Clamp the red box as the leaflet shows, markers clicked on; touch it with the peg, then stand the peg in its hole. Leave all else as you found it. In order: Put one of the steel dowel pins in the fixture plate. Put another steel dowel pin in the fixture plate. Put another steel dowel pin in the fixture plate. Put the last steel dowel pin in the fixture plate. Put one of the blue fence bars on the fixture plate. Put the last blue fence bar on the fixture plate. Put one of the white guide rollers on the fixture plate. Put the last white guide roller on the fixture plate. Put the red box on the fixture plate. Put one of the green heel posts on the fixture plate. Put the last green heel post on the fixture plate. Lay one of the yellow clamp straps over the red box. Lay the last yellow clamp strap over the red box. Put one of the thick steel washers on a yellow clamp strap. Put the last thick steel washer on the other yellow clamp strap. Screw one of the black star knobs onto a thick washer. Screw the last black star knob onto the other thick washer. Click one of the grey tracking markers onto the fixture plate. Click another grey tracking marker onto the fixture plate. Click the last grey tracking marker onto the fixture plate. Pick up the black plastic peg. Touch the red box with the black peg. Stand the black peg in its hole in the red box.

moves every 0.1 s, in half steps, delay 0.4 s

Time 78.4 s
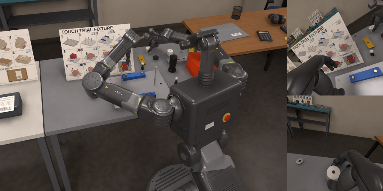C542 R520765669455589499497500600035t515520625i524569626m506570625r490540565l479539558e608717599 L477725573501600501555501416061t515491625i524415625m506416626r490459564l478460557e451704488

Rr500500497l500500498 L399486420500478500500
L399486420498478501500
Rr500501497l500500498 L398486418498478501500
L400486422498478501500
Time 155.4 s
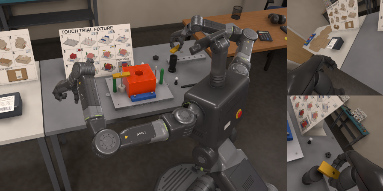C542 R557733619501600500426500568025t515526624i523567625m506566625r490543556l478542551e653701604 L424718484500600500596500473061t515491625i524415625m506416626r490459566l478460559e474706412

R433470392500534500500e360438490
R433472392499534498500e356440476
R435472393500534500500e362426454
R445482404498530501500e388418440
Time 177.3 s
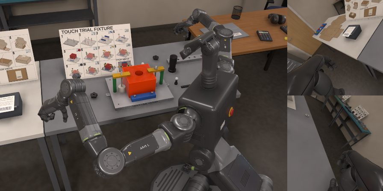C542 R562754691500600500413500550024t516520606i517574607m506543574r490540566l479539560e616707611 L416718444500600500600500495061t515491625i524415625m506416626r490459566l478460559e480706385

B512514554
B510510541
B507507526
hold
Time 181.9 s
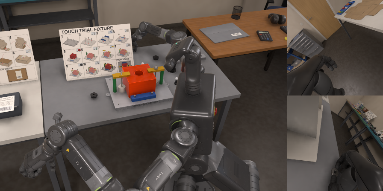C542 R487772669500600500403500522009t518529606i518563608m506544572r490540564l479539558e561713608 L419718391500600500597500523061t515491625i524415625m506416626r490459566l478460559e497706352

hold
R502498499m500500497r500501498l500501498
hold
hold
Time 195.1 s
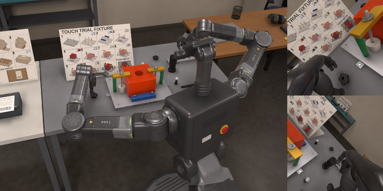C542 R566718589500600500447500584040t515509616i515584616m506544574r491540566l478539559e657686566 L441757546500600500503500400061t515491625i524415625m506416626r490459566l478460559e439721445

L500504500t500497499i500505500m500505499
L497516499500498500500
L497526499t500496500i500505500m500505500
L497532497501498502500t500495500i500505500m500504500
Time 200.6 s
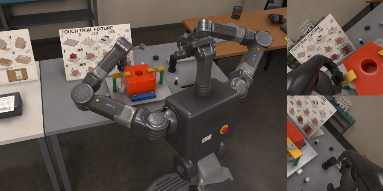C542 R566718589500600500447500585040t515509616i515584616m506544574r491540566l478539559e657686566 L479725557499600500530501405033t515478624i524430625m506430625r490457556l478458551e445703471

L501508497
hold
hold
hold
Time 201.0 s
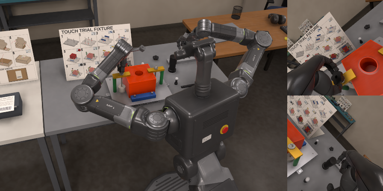C542 R566718589500600500447500585040t515509616i515584616m506544574r490540566l478539559e657686566 L479728557499600500530500405033t515478624i524430625m506430625r490457556l478458551e445705471

L501500497500516500500
L501500497498550501500
L500502496498582501500
L500502496498600501500
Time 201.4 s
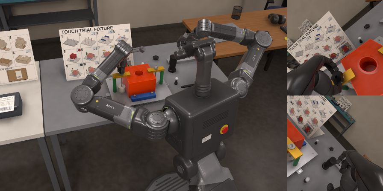C542 R566718589500600500447500584040t515509616i515584616m506544574r491540566l478539559e657686566 L479729557499600500530500405033t515478624i524430625m506430625r490457556l478458551e445705471

L500502496499602498500
L500500496499602498500
L500500496497602499500
L500500496498586501500
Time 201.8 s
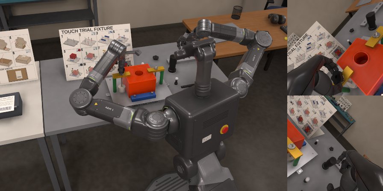C542 R566718589500600500447500585040t515509616i515584616m506544574r491540566l478539559e657686566 L479729557498600500483500401033t515478624i523429625m506430625r490457556l478458551e444709468

L500500496500548500500
hold
Lt499484497m500509497
hold
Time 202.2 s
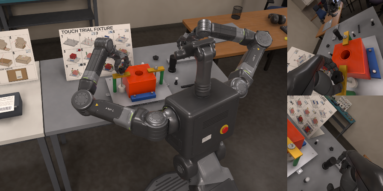C542 R566718589500600500447500585040t515509616i515584616m506544574r490540566l478539559e658686566 L479729557499600500431499428033t515478624i523429625m506430625r490457556l478458551e445712472

L499498498500500500500
hold
hold
hold
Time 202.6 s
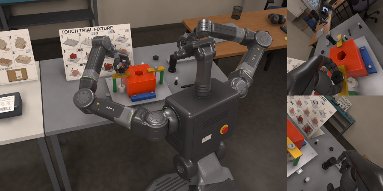C542 R566718589500600500447500584040t515509616i515584616m506544574r490540566l478539559e658686565 L479729557499600501422500438033t515478624i523430625m506430625r490457556l478458551e447713475

Lt501485497i499508499m500508497
Lt500493499i500504500m500504499
Lt500501500i500499500m500499500
hold
Lt500502500i500498500m500498500
Lt500502500i500498500m500498500
Lt500504500i500496500m500496500
L500498496t500508500i500491500m500490500r500500503l501502503
Lr500501504l501503504
Lr500502507l500501503
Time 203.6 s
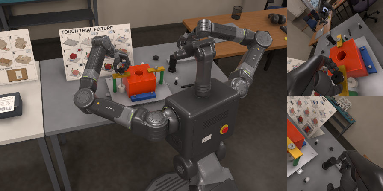C542 R566718589500600500447500585040t515509616i515584616m506544574r490540566l478539559e657686566 L479729557499600501422500438039t515481624i524427625m506428625r490457556l478458551e447713476

Lr500501504l501502503
Lr500499503l501502503
L502498499r500500502
L509498516497496499500r500500502l500500502
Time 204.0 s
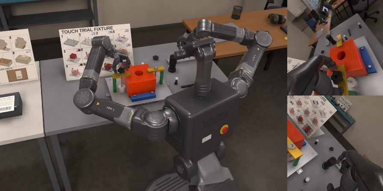C542 R566718589500600500447500584040t515509616i515584616m506544574r490540566l478539559e657686566 L479729557499600501422500438054t515488625i524419625m506419625r490458559l478460554e447713475

L521498537497492497500
L525498546497488497500r500500502
L520498539500486500500l500499501
L522498530500486500500t500491500r500501501
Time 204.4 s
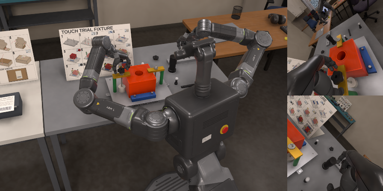C542 R566718589500600500447500584040t515509616i515584616m506544574r490540566l478539559e657686566 L479729557499600501422500438056t515489624i524418625m506418625r490459564l479462557e447713475

L529498520502488499500t502486500l501500501
L534498507502486499500t506485501
L537498495502486499500t511484501
L533498481500484500500t516486501
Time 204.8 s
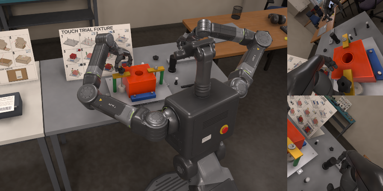C542 R566718589500600500446500584040t515509616i515584616m506544574r491540566l478539559e657686566 L482729565500600499428499430066t510499624i524418625m506418625r490459566l478461559e451711482

L523498468500484500500t519494501
L502500464500484500500t515503501
L484502468500484500500t508507501
L475502478500484500500t501509501
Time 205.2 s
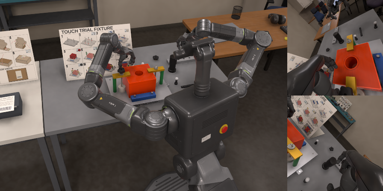C542 R566719589500600500447500585040t515509616i515584616m506544574r491540566l478539559e658686565 L487729567500600499433500426048t505481623i524418625m506418625r490460566l479461559e451711483

L470500487500486500500t497509501e487494475
L468498497500486500500t494510501
L466498506500486500500t493509500
L468498516502486499500t491507500
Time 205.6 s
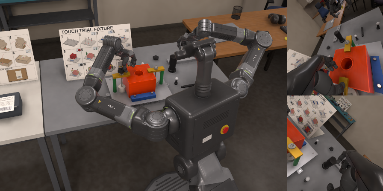C542 R566718589500600500447500585040t515509616i515584616m506544574r491540566l478539559e658686566 L487729561500600499443499418048t525480624i524418625m506418625r490460566l479461559e447712477

L472498525502488499500t489502500
L488498532500488500500t488496500
L502498534501488502500t487490500
L517496529503486501500t489486500
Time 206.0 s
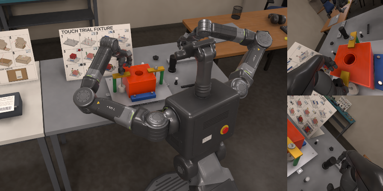C542 R566718589500600500447500585040t515509616i515584616m506544574r491540566l478539559e657687566 L481729562501600499451499413063t526496624i524418625m506418625r490460566l479461559e446711475

L527496521502486499500t496484500
L532496508502486499500t503484500
L535496495500486500500t510487501
L531498482500486500500t513492501
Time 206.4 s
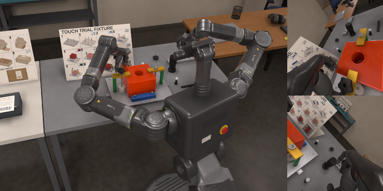C542 R566718589500600500446500584040t515509616i515584616m506544574r491540566l478539559e657687566 L479729567500600499460499408065t506498623i524418625m506418625r490460566l479461559e448710478

L523500472500486500500t514500502
L504502465500486500500t513508502
L491502465500486500500t512515502
L476502469500484500500t508518502
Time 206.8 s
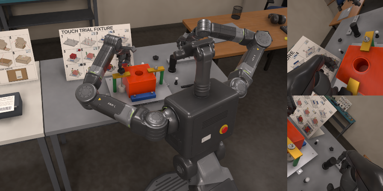C542 R566718589500600500447500585040t515509616i515584616m506544574r491540566l478539559e658686566 L485729569501600499468499405042t504475622i524418625m506418625r490460566l479461559e448709479

L466502478500484500500t501521502
L461502491500486500500t496518501
L461502502500486500500t495513500
L467500515500486500500t493506500
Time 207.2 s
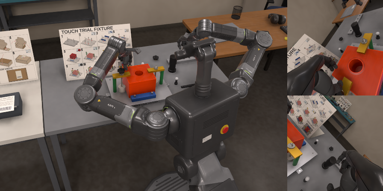C542 R567718589500600500447500585040t515509616i515584616m506544574r491540566l478539559e658686566 L485729563501600500477500403045t525478623i524418625m506418625r490460566l479461559e446709474

L475498522500486500500t492500501e506490508
L488498527500488500500t490495501
L500498530503488501500t489489501
L513498529503486501500t492484500
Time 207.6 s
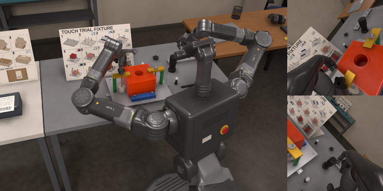C542 R566718589500600500446500584040t515509616i515584616m506544574r490540566l478539559e657687566 L478729563501600499488499401067t525500624i524418625m506418625r490460566l479461559e445709472

L524496524503486501500t499481500
L524498516500490500500t507481501
Lt513484501
Lt516490501
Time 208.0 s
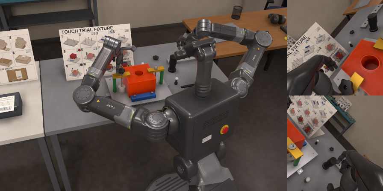C542 R566718588500600500446500584040t515509616i515584616m506544574r490540566l478539559e657686566 L476729567501600499497499400069t505502623i524418625m506418625r490460566l479461559e447707476

L509498496t515498501
Lt513503501
Lt510507502
L508500492500496500500t507510502
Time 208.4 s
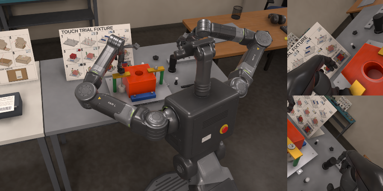C542 R566718589500600500447500585040t515509616i515584616m506544574r490540566l478539559e658686565 L478729570501600499501499400046t508479623i524418625m506418625r490460566l479461559e448707478

L517500488500492500500t504512501
L520502480500488500500t502514501
L517502473500486500500t499516501
L505502467500486500500t496517501
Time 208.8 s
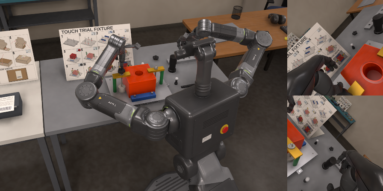C542 R566718589500600500447500585040t515509616i515584616m506544574r491540566l478539559e658686565 L479729570501600499502499400044t520477624i524418625m506418625r490460566l479461559e448707478

L491500465500486500500t493515500
L479500468500486500500t492512499
L472498475500486500500t491506499
L468498488500488500500t490502499
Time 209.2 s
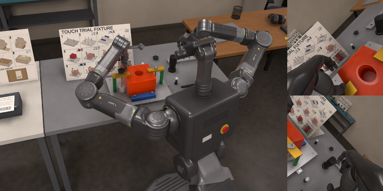C542 R567718589500600500447500585040t515509616i515584616m506544574r490540566l478539559e658686565 L483729566501600499511499401054t524487625i524418625m506418625r490460566l479461559e448706477

L466498497500488500500t492497500
L468498507500486500500t495494500
L475498518500486500500t496492500
L486498524501486502500t498490500
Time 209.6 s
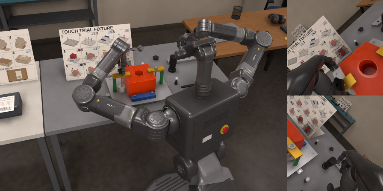C542 R566718589500600500446500584040t515509616i515584616m506544574r490540566l478539559e657686565 L478729562501600500520499402066t516499624i524418625m506418625r490460566l479461559e446706473

L497498528501486502500t502488501e511488526
L509496526501486502500t505488501e514484527
L522496521502486499500t509488501
L532496512502486499500t513490501
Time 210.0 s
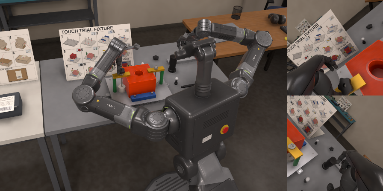C542 R566718589500600500447500584040t515509616i515584616m506544574r491540566l478539559e657686566 L472730564501600499530499405065t508497623i524418625m506418625r490460566l479461559e446706474

L537500499500486500500t516496501
L536500487500486500500t516504502
L528502475500486500500t513512502
L513502466500486500500t507517502
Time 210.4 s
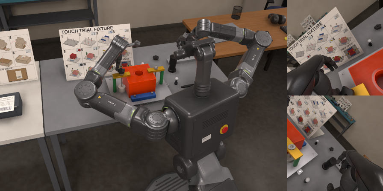C542 R566718589500600500446500584040t515509616i515584616m506544574r490540566l478539559e657686566 L473729568501600500538500407050t504482623i524418625m506418625r490460566l479461559e448704477

L496502462500486500500t500517501
L484500463500486500500t497515500
L475500472498486501500t492512500
L468500481498486501500t490507500
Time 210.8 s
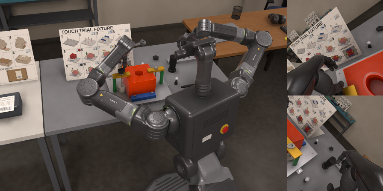C542 R567718589500600500447500585040t515509616i515584616m506544574r491540566l478539559e658686565 L479729566501600500547500412047t525479624i524418625m506418625r490460566l479461559e449703479

L464500494500486500500t489501500
L467500504500486500500t491495500
L470498516500486500500t491491500
L475498528501486502500t494487500
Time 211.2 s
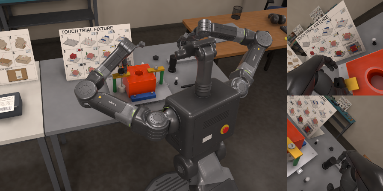C542 R566718589500600500447500585040t515509616i515584616m506544574r490540566l478539559e658686565 L475729561501600500556499417066t524499624i524418625m506418625r490460566l479461559e447703476

L482498539501486502500t500485500
L498498545501486502500t505485501
L519498544502486499500t510486501
L543498527502486499500t510492501e528484544
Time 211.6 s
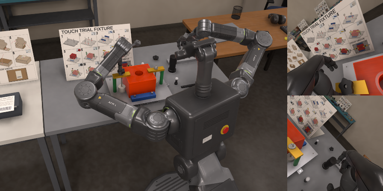C542 R566718588500600500446500584040t515509616i515584616m506544574r490540566l478539559e657686566 L469730562501600500563499423066t507499623i524418625m506418625r490460566l479461559e448703477

L554496503501486502500t505500500
L550496476501486502500t501505500
L540496456500486500500
L521498443500486500500t500504500
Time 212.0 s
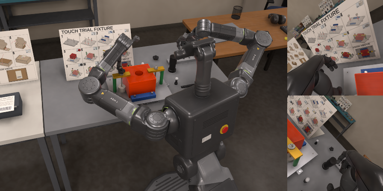C542 R566718589500600500447500585040t515509616i515584616m506544574r491540566l478539559e657686566 L470730570502600500569499428051t512484624i524418625m506418625r490460566l479461559e451703483

L500498436500486500500e481486467
L494500446500488500500e482476464
L496498467
L502498486
